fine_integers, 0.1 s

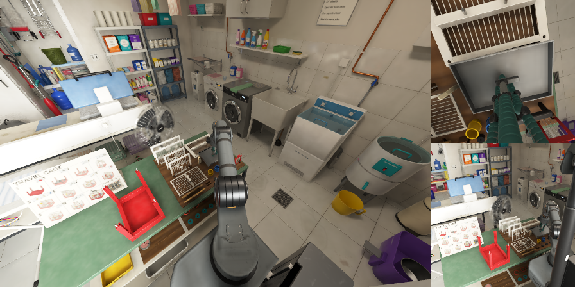R 656 -383 58, 19 -1 -98, 46 -88 10, 20. Base. Camera 7 116 889, 59 -47 -66, -62 -78 0
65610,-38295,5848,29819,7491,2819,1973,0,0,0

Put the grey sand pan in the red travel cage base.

65561,-37874,11248,29794,7623,2823,0,1,-5,0
